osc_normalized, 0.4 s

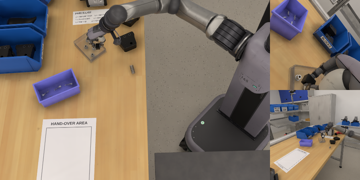R 398 -546 83, 0 1 -100, 69 -73 0, 3, tips 13 28 104, 14 49 105, 6 38 53, -9 36 47. Camera 823 156 1278, -29 -34 -90, -70 72 -5

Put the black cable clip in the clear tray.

[-0.013, -0.040, 0.002, 0.000, 0.000, 0.000, 1.00, 0.000, 0.000, 0.000, 0.000, 0.000, 0.000, 0.000, 0.000, 0.000, 0.000, 0.000, 0.000]
